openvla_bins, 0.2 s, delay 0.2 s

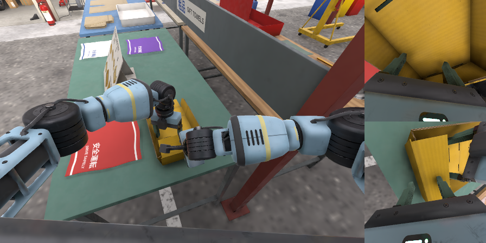R 10 104 606, -17 22 96, -28 -94 16, 57. L -57 64 690, 6 79 61, 94 17 -31, 92. Base. Camera 1395, 0 -67 -75

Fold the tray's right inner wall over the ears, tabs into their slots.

128 129 129 128 128 128 131 128 128 129 128 128 128 213 128 128 128
